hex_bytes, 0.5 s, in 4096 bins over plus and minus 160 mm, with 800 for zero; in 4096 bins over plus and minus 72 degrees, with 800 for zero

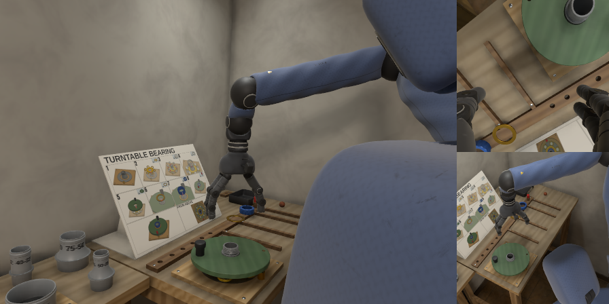R 34 306 891, 0 100 -1, -93 0 -35, 143, tips 0 -87 177, 15 79 178, -15 79 178. Base. Camera 417, 1 15 99, 100 -4 0

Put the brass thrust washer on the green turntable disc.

3D86227FC7FD7F69E24C48008DC806800728803800721804800800800
